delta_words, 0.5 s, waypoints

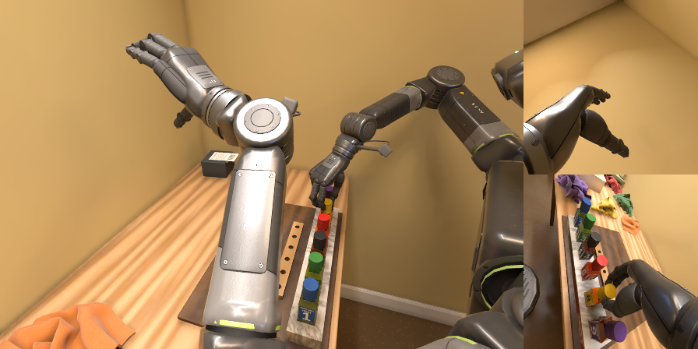R 172 436 601, 1 100 0, -85 1 -53, 21, tips 15 29 124, 24 66 125, 6 65 125, -10 43 56, -22 42 51. L -160 87 450, -74 34 58, 27 94 -21, 96, tips 15 12 123, 21 -106 124, 4 -106 125, -13 -107 122, -28 -104 102. Camera 574, -1 49 87, 100 2 0

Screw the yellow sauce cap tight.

R near 2 cw 39 close 15t503523492i498490497m500488495r500500500l501500500 L left 1
